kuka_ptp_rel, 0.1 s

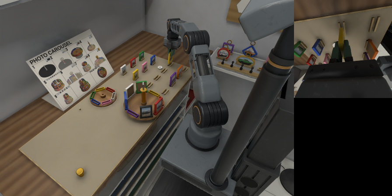R joints 48 46 60 0 73 41, 451 -436 109, 1 0 -100, -100 -1 -1, 9. Torso joints 443. Base. Camera -9 590 770, 39 -61 -69, -85 -53 -1

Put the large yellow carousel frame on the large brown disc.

PTP_REL {A1 -1.37, A2 -4.02, A3 5.51, A4 -0.47, A5 -1.22, A6 -3.32}
GRIP(0.1)
